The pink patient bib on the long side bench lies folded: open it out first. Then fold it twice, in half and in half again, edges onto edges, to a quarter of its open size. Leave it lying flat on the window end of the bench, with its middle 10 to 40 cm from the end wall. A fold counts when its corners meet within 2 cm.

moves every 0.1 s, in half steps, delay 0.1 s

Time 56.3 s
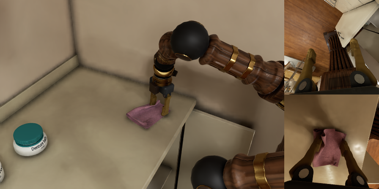C535 R519682484496600505561506421052e535580425 L529653332500600500469500595100e590556305

R515502487506500505490
R515502487506500505490e495512468
R514502490506500506490
R512504490506500505490
R508500493503500503490
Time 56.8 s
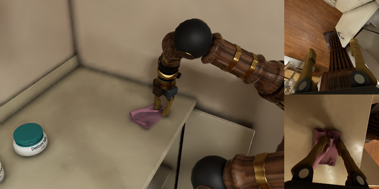C535 R522682481494599508561510421024e536578422 L529653332500600500469500595100e590556305

R507486496498500499490
R504470499494500495521
R494458502489498491500
R486456502486498488540
R475464501486490490530
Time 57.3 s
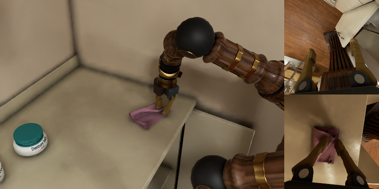C535 R522679480494600506561508421028e537576420 L529653332500600500469500595100e590556305

R469476501491480492532
R462486499494472495500
R460492498498466499500
R470496497500474500500
R483496499500484500500
